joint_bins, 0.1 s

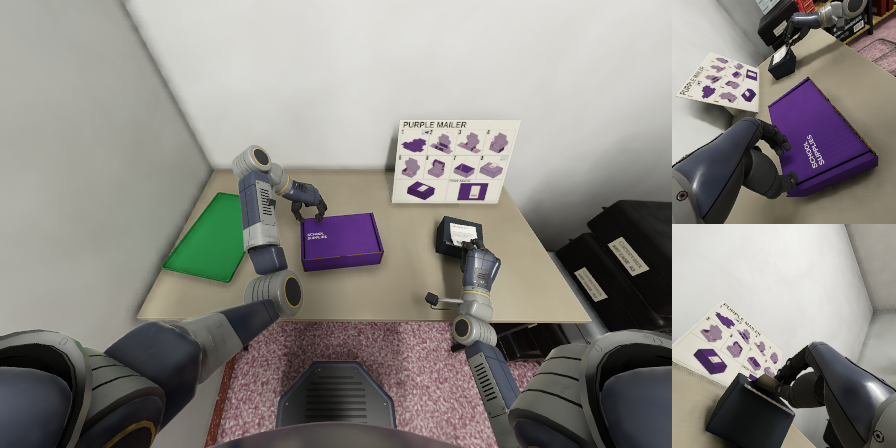R joints -35 -30 39 94 42 33 -22, 456 -383 902, 85 -29 -44, 42 -14 90, 0, tips 15 42 125, 24 52 126, 6 54 125, -10 42 58, -21 40 53. L joints -21 47 34 71 13 -108 -79, 545 79 927, 0 0 -100, -19 98 0, 32, tips 15 -24 124, 24 -70 125, 6 -70 126, -10 -40 66, -22 -39 60. Torso joints 605. Base. Head 0 52. Camera 108 -2 1459, 61 0 -79, 0 -100 0

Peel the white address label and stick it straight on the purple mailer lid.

133 131 130 140 130 112 122 0 128 128 128 128 128 128 128 128 128 128 129 127 128 128 128 128 128 128 128 128 128 128 85 128 128 128 128 128 128 128 128 128 128 128 128 128 128 128 128 128 128 128 128 128
